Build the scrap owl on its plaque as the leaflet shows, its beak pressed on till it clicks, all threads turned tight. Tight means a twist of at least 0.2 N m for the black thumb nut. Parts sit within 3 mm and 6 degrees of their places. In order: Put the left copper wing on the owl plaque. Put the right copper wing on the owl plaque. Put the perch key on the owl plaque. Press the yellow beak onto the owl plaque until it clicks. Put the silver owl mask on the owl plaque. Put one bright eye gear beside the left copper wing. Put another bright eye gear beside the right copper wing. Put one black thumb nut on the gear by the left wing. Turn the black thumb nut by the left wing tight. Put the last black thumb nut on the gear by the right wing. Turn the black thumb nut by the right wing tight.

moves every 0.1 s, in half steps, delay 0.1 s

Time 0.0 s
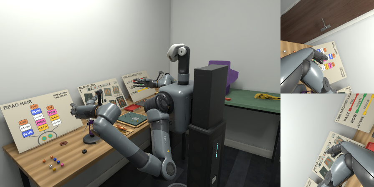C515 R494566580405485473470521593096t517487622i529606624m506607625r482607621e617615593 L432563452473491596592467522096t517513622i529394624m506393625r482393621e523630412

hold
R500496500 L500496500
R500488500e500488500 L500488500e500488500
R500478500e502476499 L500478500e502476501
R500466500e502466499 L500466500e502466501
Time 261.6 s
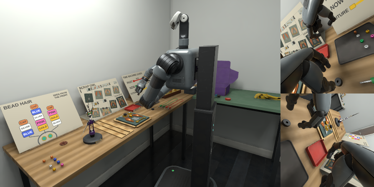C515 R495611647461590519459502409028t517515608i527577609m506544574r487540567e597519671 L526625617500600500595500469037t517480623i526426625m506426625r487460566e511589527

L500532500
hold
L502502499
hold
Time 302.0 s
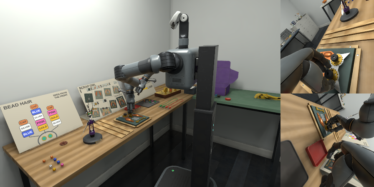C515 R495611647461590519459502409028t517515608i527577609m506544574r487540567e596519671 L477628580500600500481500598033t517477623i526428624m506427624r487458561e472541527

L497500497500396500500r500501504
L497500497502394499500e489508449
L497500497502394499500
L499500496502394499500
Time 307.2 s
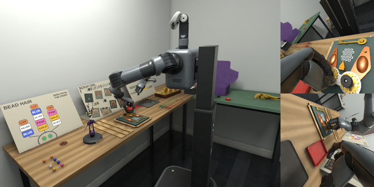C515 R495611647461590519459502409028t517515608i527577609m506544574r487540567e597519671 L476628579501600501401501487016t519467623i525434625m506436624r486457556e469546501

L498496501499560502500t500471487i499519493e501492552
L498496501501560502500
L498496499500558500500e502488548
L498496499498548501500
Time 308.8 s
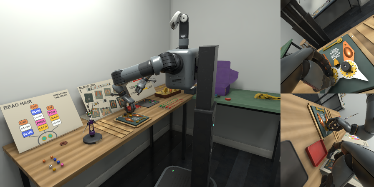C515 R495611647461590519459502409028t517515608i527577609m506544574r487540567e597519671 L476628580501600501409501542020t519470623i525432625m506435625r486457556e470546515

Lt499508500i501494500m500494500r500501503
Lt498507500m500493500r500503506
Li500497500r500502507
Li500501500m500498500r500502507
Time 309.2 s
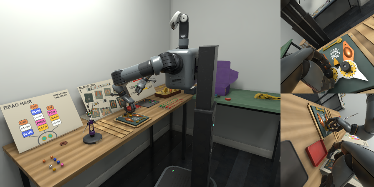C515 R495611647461590519459502409028t517515608i527577609m506544574r487540567e597519671 L476628580501600501410501543031t518476623i526427625m506430625r487458558e470546515

Lm500501500r500500505
Li500502500
Lr500500502
hold
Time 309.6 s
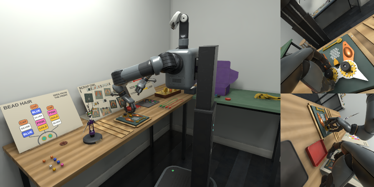C515 R495611647461590519459502409028t517515608i527577609m506544574r487540567e597519671 L476628580501600501410501543033t517478623i526428625m506428625r487459566e470546515

hold
L500476500
L500450494501498504500
L497436470505480517500
L496436439513460528500t500504500i500497500m500497500e485440381
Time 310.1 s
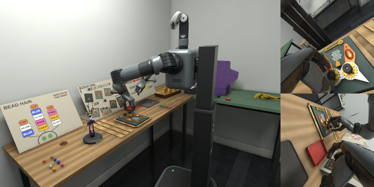C515 R495611647461590519459502409028t517515608i527577609m506544574r487540567e597519671 L476623579500600501409499542033t517478623i526428625m506429625r487460567e469543512

L491452407518450526500t500509500i501491500m500491500e503438344
L486474383519448515500t500514500i501486500m500486500e529448333
L482492378516446504500t500517500i502483500m500483500e548452348
L478498379513446496500t500514500i501487500m500487500
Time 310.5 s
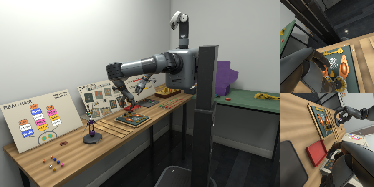C515 R495611646461590519459502409028t517515608i527577609m506544574r487540567e597520671 L473612561480598509402479507048t517485623i527421625m506421625r487460567e470531481

L476500380510446493500m500492500
L478500379510448493500
L480500379513448494500
L478500379511446495500
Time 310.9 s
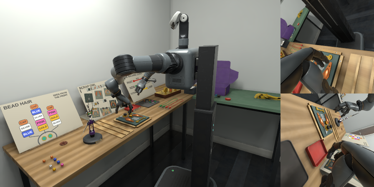C515 R495611647461590519459502409028t517515608i527577609m506544574r487540567e596519671 L468612534479597509408484466074t517499623i528408625m506408625r487460567e485519454

L478500379504446501500
L479500383500446508500
L485500396497450518500
L487500410495458525500
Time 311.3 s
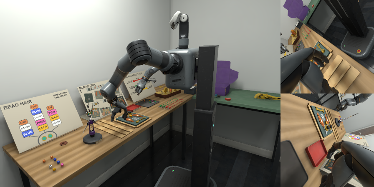C515 R495611646461590519459502409028t517515608i527577609m506544574r487540567e596519671 L463612507474597505430485430075t517499623i528408625m506408625r487460567e503504443

L489500430497476518500
L491500448498490507500
L494502473
hold
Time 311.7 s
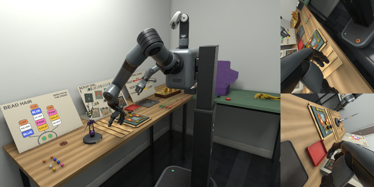C515 R496611647461590519459502409028t517515608i527577609m506544574r487540567e596519671 L460612491462593496449476418075t517499623i528408625m506408625r487460567e513496441

L500500500
hold
hold
hold
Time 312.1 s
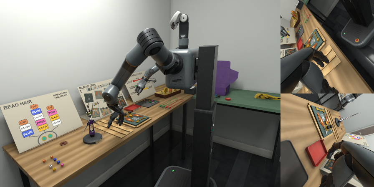C515 R495611647461590519459502409028t517515608i527577609m506544574r487540567e597519671 L459612489463593496449475418075t517499623i528408625m506408625r487460567e513496441

hold
hold
hold
hold
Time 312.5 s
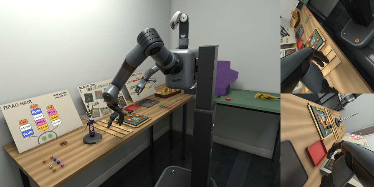C515 R495611647461590519459502409028t517515608i527577609m506544574r487540567e597519671 L459612490463593496449475418075t517499623i528408625m506408625r487460567e513496441

hold
hold
hold
hold
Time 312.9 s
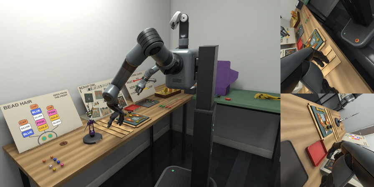C515 R495611647461590519459502409028t517515608i527577609m506544574r487540567e597519671 L460612490463593496449475418075t517499623i528408625m506408625r487460567e513496441

done
